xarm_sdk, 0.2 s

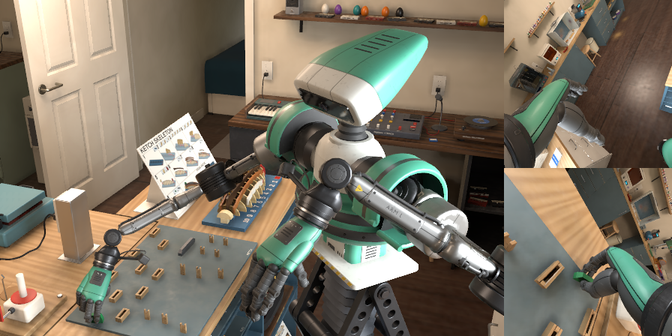R 583 -331 31, 21 -14 -97, 55 84 -1, 8, tips 14 33 124, 24 56 126, 6 58 125, -10 40 62, -21 39 56. L 370 335 486, -1 0 -100, -99 -16 1, 96, tips 15 12 123, 21 -106 124, 4 -106 125, -12 -107 122, -28 -104 102. Base. Camera 740 1032 1074, -39 -82 -42, -90 43 -1
right.set_servo_cartesian([583.1, -330.9, 31.1, -179.7, 14.7, 146.8])
right.set_gripper_position(75)
right.move_thumb(14.4, 33.5, 124.3)
right.move_index(24.3, 55.9, 126.1)
right.move_middle(6.0, 58.0, 124.8)
right.move_ring(-9.7, 39.9, 62.4)
right.move_little(-20.9, 39.2, 56.2)
left.set_servo_cartesian([369.9, 335.3, 485.9, 179.7, 0.1, -80.6])
left.set_gripper_position(850)
left.move_thumb(15.1, 12.0, 123.1)
left.move_index(21.1, -105.7, 124.2)
left.move_middle(4.0, -106.2, 125.3)
left.move_ring(-12.5, -106.9, 121.5)
left.move_little(-28.1, -104.4, 102.2)
base.move(0.0, 0.0, 0.0)

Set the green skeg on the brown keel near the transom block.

right.set_servo_cartesian([583.2, -330.8, 39.8, -179.7, 14.7, 146.8])
right.set_gripper_position(0)
right.move_thumb(16.6, 46.2, 120.5)
right.move_index(22.9, 48.7, 123.8)
right.move_middle(5.6, 53.1, 122.9)
right.move_ring(-9.7, 40.0, 60.1)
right.move_little(-20.9, 40.2, 54.2)
left.set_servo_cartesian([369.9, 335.2, 485.9, 179.7, 0.1, -80.6])
base.move(0.0, -0.1, 0.0)
